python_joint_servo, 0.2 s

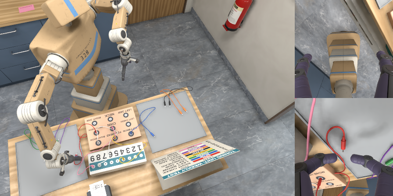R joints -33 119 -39 82 -9 50 -77, 202 -612 53, -3 32 -95, -100 -9 0, 23, tips 0 -20 130, 0 20 131. L joints 118 -14 -103 78 -76 29 -87, 347 -18 187, 0 0 -100, 0 -100 0, 126, tips 0 75 146, 0 -74 147. Torso joints 531. Base. Camera 655 -785 1310, -10 47 -88, 96 26 3
right.servo_j([-0.577, 2.078, -0.689, 1.431, -0.156, 0.873, -1.344])
right.gripper.move(0.023)
right.move_thumb(0.000, -0.020, 0.130)
right.move_index(0.000, 0.020, 0.131)
left.servo_j([2.053, -0.246, -1.792, 1.368, -1.327, 0.509, -1.514])
left.gripper.move(0.126)
left.move_thumb(0.000, 0.075, 0.146)
left.move_index(0.000, -0.074, 0.147)
torso.move(0.531)
base.move(0.000, 0.000, 0.000)

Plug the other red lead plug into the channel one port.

right.servo_j([-0.645, 2.029, -0.629, 1.435, -0.152, 0.804, -1.338])
